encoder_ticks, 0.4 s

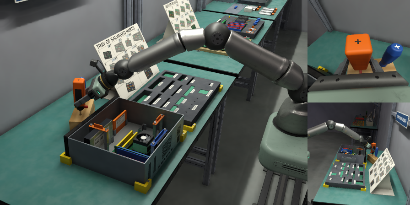R joints -14 58 9 62 1 8 -11, 839 293 143, 72 34 -60, 43 -91 0, 62. Torso joints 501. Base. Camera 93 1262 800, 35 -80 -49, -91 -42 3
1887,2707,2154,2754,2055,2135,1928,62,501,0,0,2048

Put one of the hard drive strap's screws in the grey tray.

1904,2592,2162,2927,2059,2077,1931,62,501,0,0,2048
